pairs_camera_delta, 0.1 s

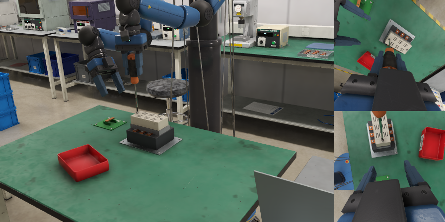R -195 -73 1305, 41 91 -10, -60 18 -78, 76. L -111 -134 1216, 5 94 34, 96 4 -27, 32. Base. Camera 560, -5 -93 -36

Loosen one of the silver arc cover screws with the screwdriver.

R: position x=+0 y=+0 z=+0 rotation rx=+0.0 ry=+0.1 rz=+0.0 | L: position x=+0 y=+5 z=+2 rotation rx=-0.5 ry=-9.3 rz=-3.6 grip=-31 | base forward=+0 left=+0 turn_left=+0.0
